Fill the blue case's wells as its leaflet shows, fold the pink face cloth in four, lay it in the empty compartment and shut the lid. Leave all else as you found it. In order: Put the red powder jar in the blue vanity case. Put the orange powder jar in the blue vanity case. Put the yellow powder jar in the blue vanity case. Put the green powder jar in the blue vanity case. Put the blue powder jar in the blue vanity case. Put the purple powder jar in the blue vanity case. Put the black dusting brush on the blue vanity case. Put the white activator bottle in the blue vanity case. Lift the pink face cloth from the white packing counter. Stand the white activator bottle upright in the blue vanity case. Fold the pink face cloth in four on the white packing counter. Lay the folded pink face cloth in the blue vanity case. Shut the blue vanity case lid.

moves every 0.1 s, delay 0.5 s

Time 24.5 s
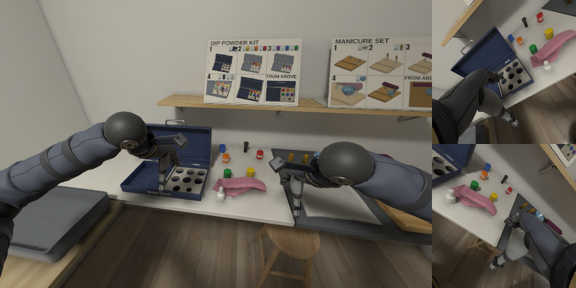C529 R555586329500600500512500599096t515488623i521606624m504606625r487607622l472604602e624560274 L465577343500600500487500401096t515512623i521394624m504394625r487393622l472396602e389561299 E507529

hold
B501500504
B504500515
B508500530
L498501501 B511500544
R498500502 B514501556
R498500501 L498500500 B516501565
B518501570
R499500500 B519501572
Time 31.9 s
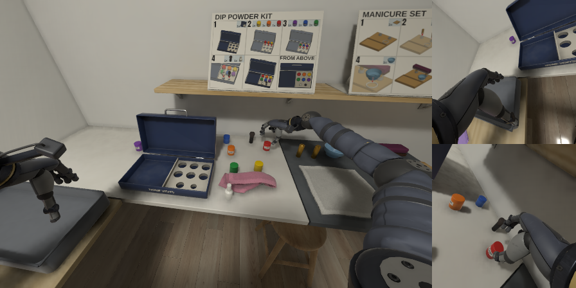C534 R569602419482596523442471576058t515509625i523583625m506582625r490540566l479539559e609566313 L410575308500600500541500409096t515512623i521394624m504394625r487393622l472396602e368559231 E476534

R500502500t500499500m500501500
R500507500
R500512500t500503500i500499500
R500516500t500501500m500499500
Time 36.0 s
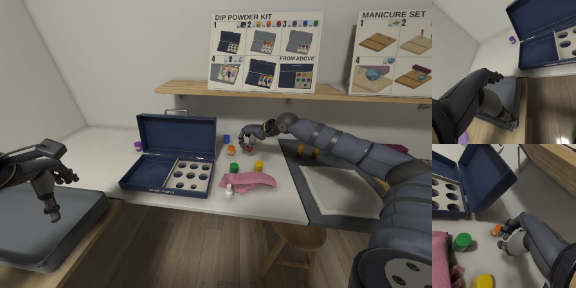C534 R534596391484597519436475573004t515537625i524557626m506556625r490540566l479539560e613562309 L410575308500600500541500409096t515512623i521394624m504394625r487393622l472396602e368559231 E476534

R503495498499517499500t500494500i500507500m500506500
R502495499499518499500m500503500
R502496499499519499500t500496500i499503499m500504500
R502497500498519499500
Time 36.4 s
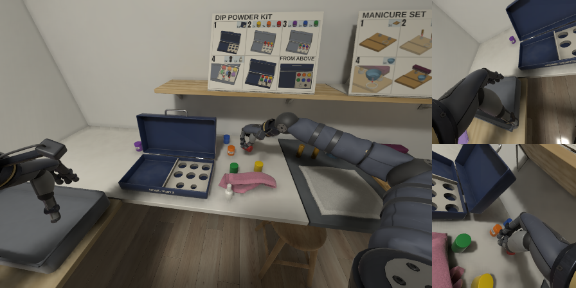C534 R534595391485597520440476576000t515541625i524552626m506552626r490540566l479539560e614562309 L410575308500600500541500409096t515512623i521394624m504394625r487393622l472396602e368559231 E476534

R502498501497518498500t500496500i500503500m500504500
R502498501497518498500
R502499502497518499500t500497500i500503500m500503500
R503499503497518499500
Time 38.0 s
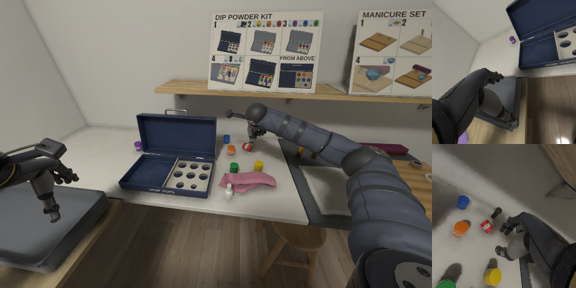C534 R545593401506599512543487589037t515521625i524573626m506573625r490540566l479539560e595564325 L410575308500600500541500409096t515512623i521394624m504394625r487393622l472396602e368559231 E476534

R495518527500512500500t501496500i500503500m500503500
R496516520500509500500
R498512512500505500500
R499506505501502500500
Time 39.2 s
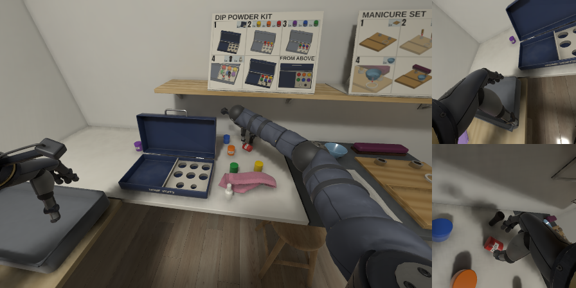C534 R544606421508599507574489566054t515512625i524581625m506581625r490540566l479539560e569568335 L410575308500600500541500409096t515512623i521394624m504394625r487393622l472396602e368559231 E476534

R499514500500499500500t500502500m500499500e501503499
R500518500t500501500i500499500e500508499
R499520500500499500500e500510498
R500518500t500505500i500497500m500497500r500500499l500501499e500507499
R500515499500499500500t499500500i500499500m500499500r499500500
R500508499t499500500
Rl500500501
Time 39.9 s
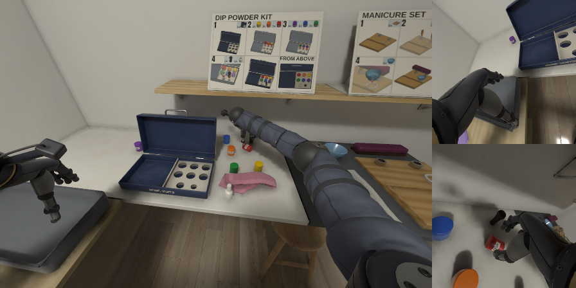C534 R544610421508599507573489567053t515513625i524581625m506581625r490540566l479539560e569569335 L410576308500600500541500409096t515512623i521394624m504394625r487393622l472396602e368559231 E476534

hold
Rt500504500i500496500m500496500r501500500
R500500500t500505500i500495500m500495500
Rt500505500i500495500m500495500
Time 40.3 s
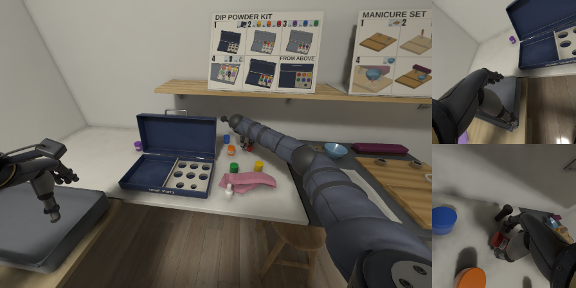C534 R544616421508599507573489568048t515516625i524579626m506579625r490540566l479539559e570571334 L410575308500600500541500409096t515512623i521394624m504394625r487393622l472396602e368559231 E476534

Rt500505500i500495500m500495500
Rt500505500i500494500m500495500
Rt500505500i500494500m500495500
Rt500502500i500499500m500499500
Rt501508498i499498499m500498499r500500499l500500499
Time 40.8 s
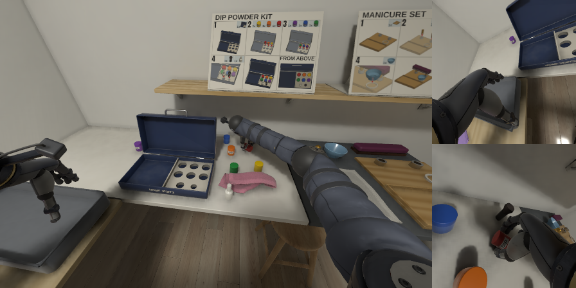C534 R544617421508599507573489568042t515518625i524575626m506575625r490540566l479539560e570572334 L410575308500600500541500409096t515512623i521394624m504394625r487393622l472396602e368559231 E476534

Rt501514497i499495499m500495498r500500497l500500497
Rt501516496i499493498m500493497l501500497
R500498500i499492498r500500497
R500490500t501515497i499491498m500492498r500500497l501500498
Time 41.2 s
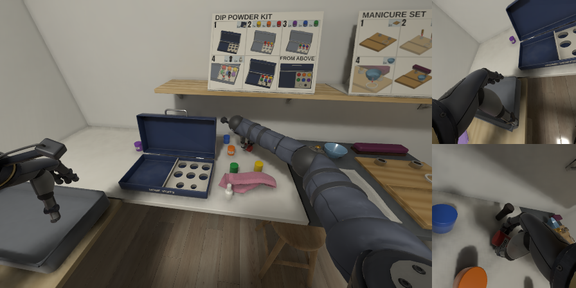C534 R544617421508599507573489568035t515521625i524571626m506571626r490540566l479539560e570572334 L410575308500600500541500409096t515512623i521394624m504394625r487393622l472396602e368559231 E476534

R502482498500499500500l500500498
R511483489499495501500r499500497l500500498
R521488481499491501500r499500497l500500498
R529495475499489501500
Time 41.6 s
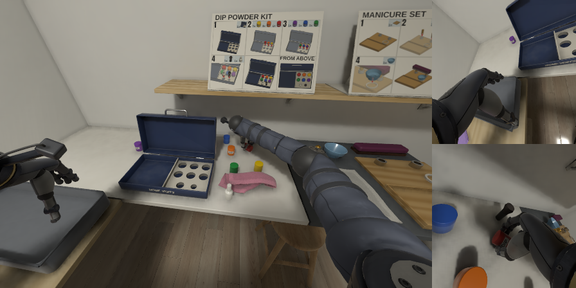C534 R544617421508599507573489568033t515523624i523571625m506571625r491540563l479539557e570572334 L410575308500600500541500409096t515512623i521394624m504394625r487393622l472396602e368559231 E476534

R531499472498487502500r500501498l500501498
R531500470498486502500
R530501471498487501500e547490470
R524507477498490501500r500501499l500501498
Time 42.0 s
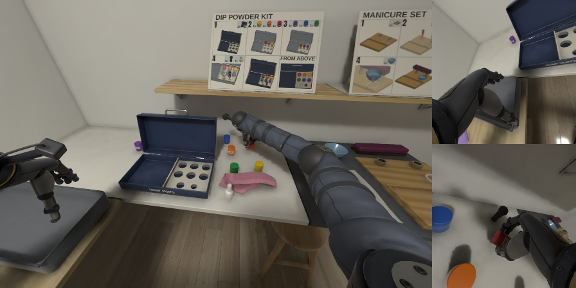C534 R548611417507600507568490573033t515522625i523570625m507570625r490540559l479540554e579570332 L410575308500600500541500409096t515512623i521394624m504394625r487393622l472396602e369559231 E476534

R517512484498493501500
R508515492499496501500
R502513498t501512497i500494499m500495498r500501499
R500508500t500504500i500498500m500498500r499500500
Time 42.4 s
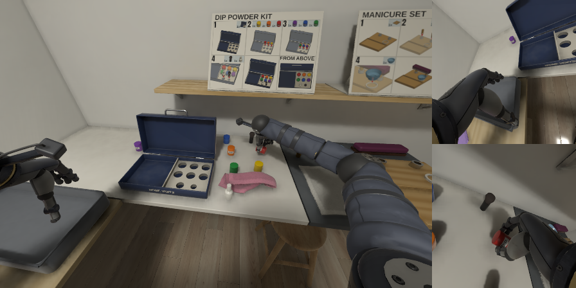C534 R560611406504600506554492584033t515522625i523570625m507570625r490541558l479540553e596569323 L410575308500600500541500409096t515512623i521394624m504394625r487393622l472396602e368559231 E476534

Rt500499500i500501500m500501500r500500501l500500501
R500500500t500498500i499502500m500502500
Rt500497500i500503500m500503500
Rt500496500i500504500m500504500
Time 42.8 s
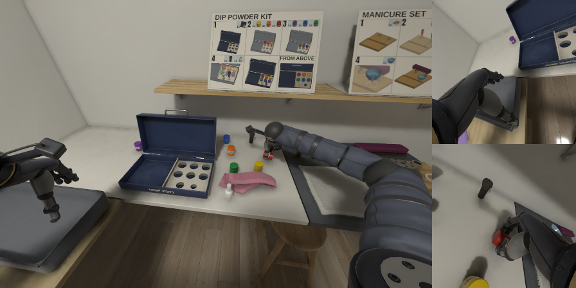C534 R566616400502600505546495588033t515522625i524570625m507570625r490542557l478541551e607568315 L410575308500600500541500409096t515512623i521394624m504394625r487393622l472396602e368559231 E476534

Rt500495500i500505500m500506500r500498503l501498502
Ri500504500r500499504l500499503
Rl501498503
Rr500500502l501499505
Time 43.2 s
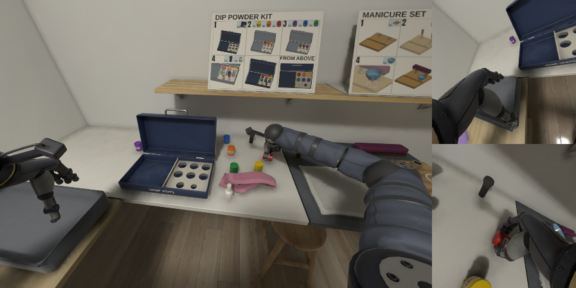C534 R566617400502600505547495588038t515520625i523573626m507573625r490542558l478541552e607568315 L410575308500600500541500409096t515512623i521394624m504394625r487393622l472396602e368559231 E476534

R500500500500500499500r500500502
R499500500498500496500r500500502
R498500501495500493500r500500502l500500502
R497500502493501489500r500500502
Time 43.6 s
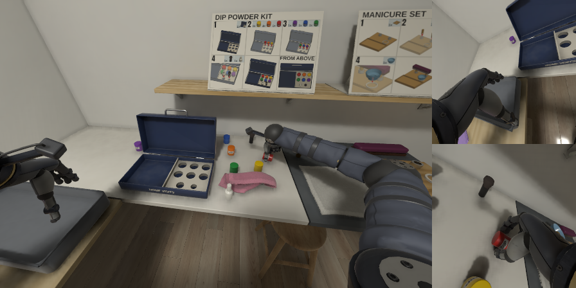C534 R566617400502600505547495588048t514515625i523578626m507579626r490541561l478540555e607568315 L410575308500600500541500409096t515512623i521394624m504394625r487393622l472396602e368559231 E476534

R497501502492501486500r500500502
R496501502491500485500
R496501502491500485500
R496501502491501485500
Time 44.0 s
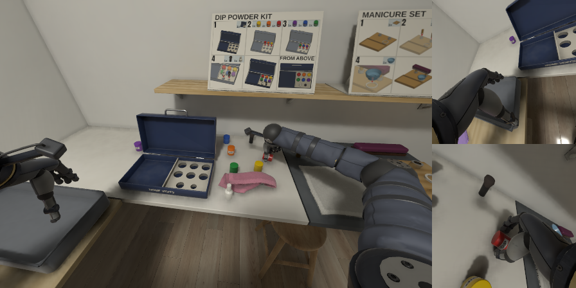C534 R565617400507600502546495589049t514515625i524578626m507579626r490541564l479539559e605568317 L410575308500600500541500409096t515512623i521394624m504394625r487393622l472396602e368559231 E476534

R497501502491501485500
R497502502491500485500
R497502502491500485500
R496502502491500485500
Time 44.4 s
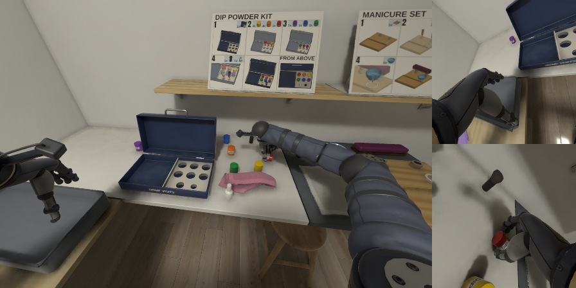C534 R565617401528595489546497589049t514515625i524578626m507579626r490541565l479539560e595569324 L410575308500600500541500409096t515512623i521394624m504394625r487393622l472396602e368559231 E476534

R496501502492500486500
R497501501493500489500
R499501500495500492500
R500501500498500495500
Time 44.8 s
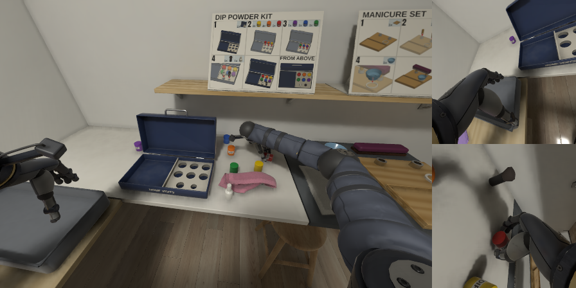C534 R564618401548584476546499589049t514515625i524578626m507579626r490541566l479539560e583570330 L410575308500600500541500409096t515512623i521394624m504394625r487393622l472396602e368559231 E476534

hold
R500500500500500500500
hold
hold
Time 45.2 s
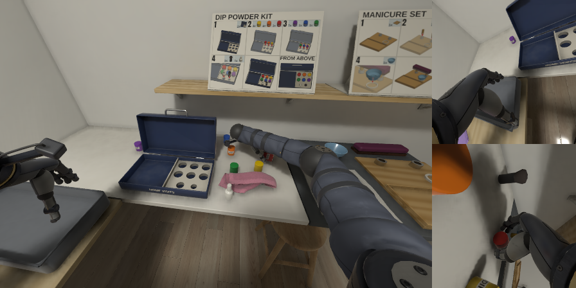C534 R564618401561573468546500589049t515515625i524578626m507579626r490541566l479539560e575571333 L410575308500600500541500409096t515512623i521394624m504394625r487393622l472396602e369559231 E476534

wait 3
Rt500506500i500495500m500495500
hold
Rt500506500i500495500m500495500
Rt500505500i500495500m500495500
Rt500505500i500495500m500495500
Rt500502500i500494500m500494500
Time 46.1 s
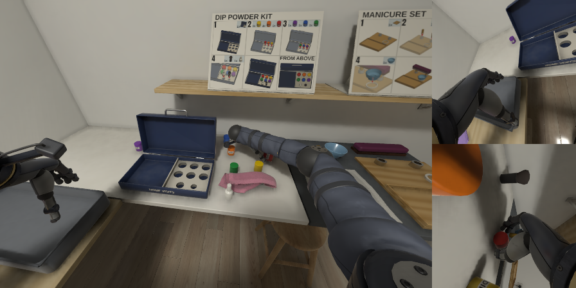C534 R564618401563571467546500589046t515516625i524577626m507578626r490541566l479539560e573571334 L410575308500600500541500409096t515512623i521394624m504394625r487393622l472396602e368559231 E476534

Rt501505499i500498499m500498499
Rt501512497i499496499m499496498r500500498l500501498
Rt502520495i499494498m499494497r500500497l501500497
Rt502519495i499491498m499492497l501500497
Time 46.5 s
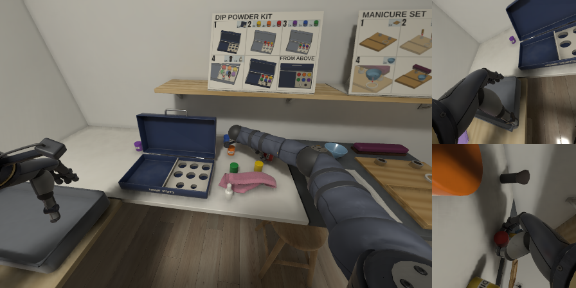C534 R564618401563571467546500589035t515522625i524571626m507571626r490541566l479539560e573571334 L410575308500600500541500409096t515512623i521394624m504394625r487393622l472396602e368559231 E476534

R500494500i499490498r500500497l501500497
R500483499t501518496r500500497
R499474493502500504500m500491498l500500498e514485498
R497471483504500510500r500500497l500500498
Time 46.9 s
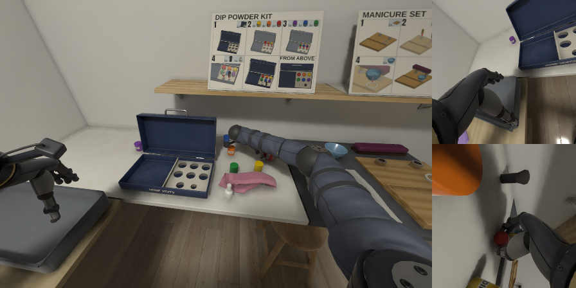C534 R564618401563571467546500589032t515523624i523570626m506570625r490541564l479539558e573571334 L410575308500600500541500409096t515512623i521394624m504394625r487393622l472396602e368559231 E476534

R496472475506501514500
R494475471507501517500r499501497l500501498
R488478470508501518500
R481481471508501517500
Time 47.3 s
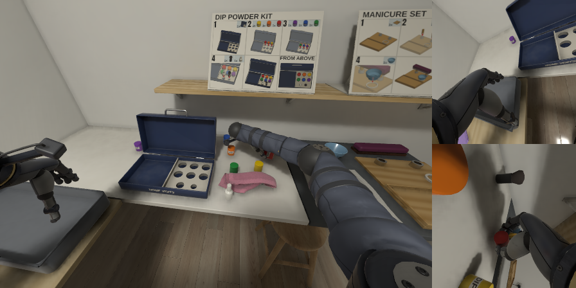C534 R564613401562571468546500589032t515524624i524570626m506570625r491540561l479539555e573570333 L410575308500600500541500409096t515512623i521394624m504394625r487393622l472396602e368559231 E476534

R472484473508502517500m500492497r500501499l500501499
R462487475508502517500e504496498
R454490477508502516500e499488502
R451492479508502515500t501518495r500502499l500501499e492484506
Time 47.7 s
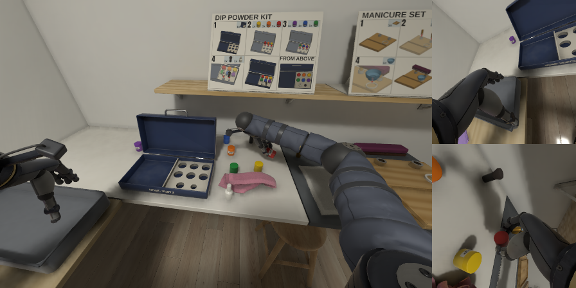C534 R559602389542588477547501588032t515523625i524570626m506570626r490541557l479540552e590565328 L410575308500600500541500409096t515512623i521394624m504394625r487393622l472396602e368559231 E476534

R449493481508502515500e487487508
R448494484508503515500e483488510
R448494488508505515500e477491512
R448494492509506514500e474492513
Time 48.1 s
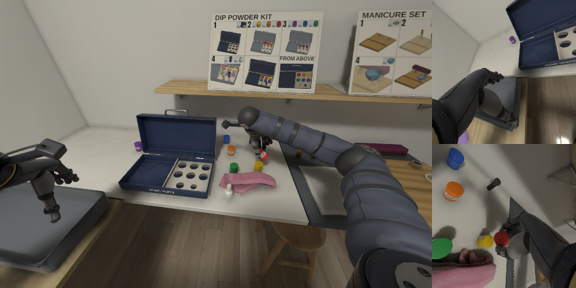C534 R544596378519597488548501588032t515523625i524570626m506570625r490542556l478541552e593562326 L410575308500600500541500409096t515512623i521394624m504394625r487393622l472396602e368559231 E476534

R447495496509507514500e469493512
R447495500509508514500e465499513
R448496504509509514500e462503512
R448497506510509513500
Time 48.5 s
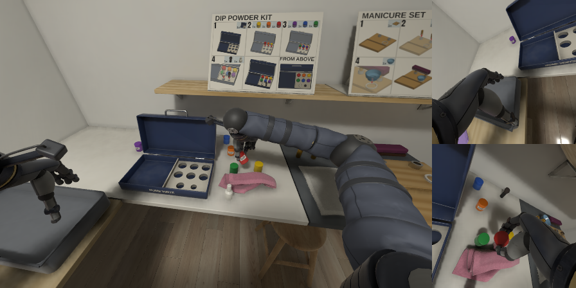C534 R524594372500600499551501586032t515523624i524570626m506570625r490543556l478542551e589558329 L410576308500600500541500409096t515512623i521394624m504394625r487393622l472396602e368559231 E476534

R450500507510509513500
R454504509511507514500
R459509510513505514500
R464513512514503513500
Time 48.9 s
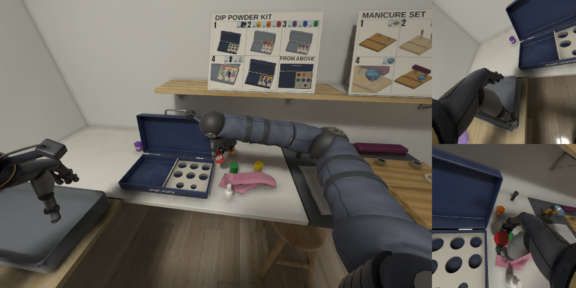C534 R500592372480597513560501580032t515523624i524570626m506570625r490543556l478542551e575556334 L410576308500600500541500409096t515512623i521394624m504394625r487393622l472396602e368559231 E476534

R469518513513502513500
R474523512512501512500
R482525509509500509500
R492524504505499504500
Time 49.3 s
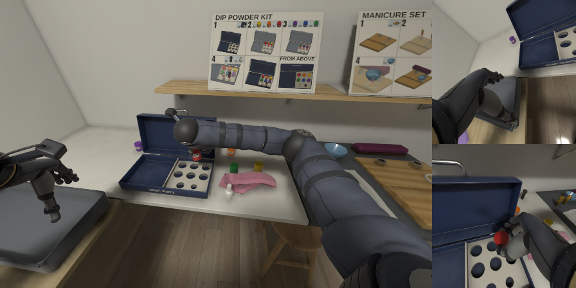C534 R478592376464588531569502572032t514523624i524570626m506570625r490543556l478542551e559559338 L410576308500600500541500409096t515512623i521394624m504394625r487393622l472396602e369559231 E476534

R499517501
R501508500
hold
hold
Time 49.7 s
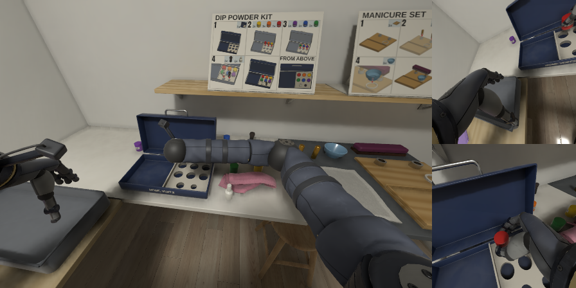C534 R464602382450572548571502571032t514523624i524570626m506570625r490543556l478542551e549570337 L410575308500600500541500409096t515512623i521394624m504394625r487393622l472396602e369559231 E476534

hold
hold
hold
R500503500
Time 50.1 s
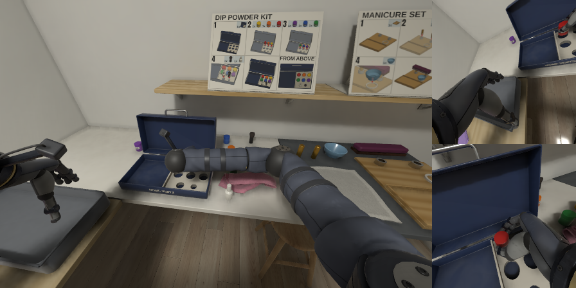C534 R463606382449571549570502571032t514523624i524570626m506570625r490543556l478542551e549573336 L410575308500600500541500409096t515512623i521394624m504394625r487393622l472396602e368559231 E476534

R499506500
R499507500
R499507500
R500508499
R500509499
R500509500
R500508500
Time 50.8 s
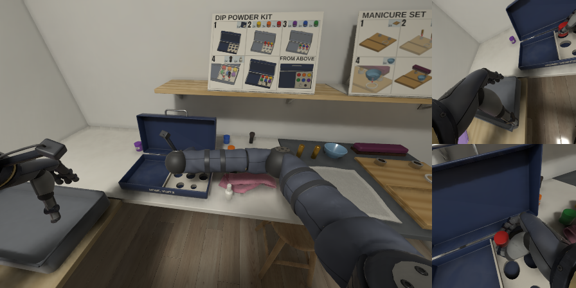C534 R463608382449571549570502571032t514523624i524570626m506570625r490543556l478542551e549574336 L410575308500600500541500409096t515512623i521394624m504394625r487393622l472396602e368559231 E476534

R500505500
hold
hold
hold
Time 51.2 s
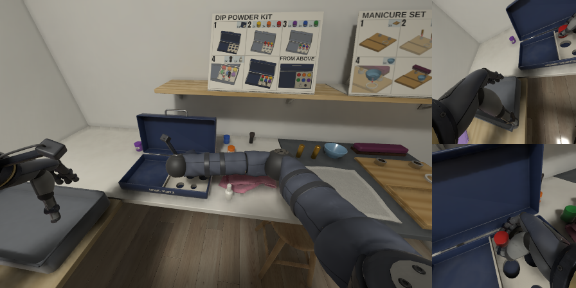C534 R463612382449571549570502571032t514523624i524570626m506570625r490543556l478542551e549576336 L410575308500600500541500409096t515512623i521394624m504394625r487393622l472396602e368559231 E476534

hold
hold
Rt500509499i499495499m500496499
Rt501500500i500499500m500499500
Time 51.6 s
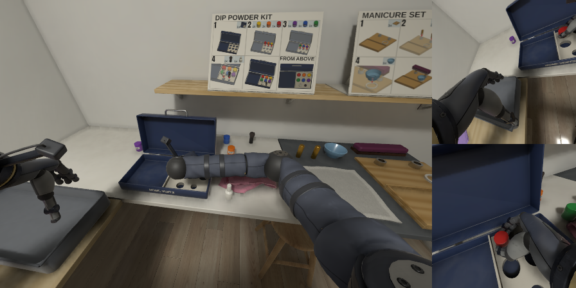C534 R463613382449571549570501571032t514523624i524569626m506570625r490543556l478542551e549577335 L410575308500600500541500409096t515512623i521394624m504394625r487393622l472396602e368559231 E476534

Rt500499500i500502500m500501500
Rt500498500i500503500m500503500
Rt500497500i500504500m500504500
Ri500504500m500504500
Ri500502500m500504500
Rm500504500
R501494500
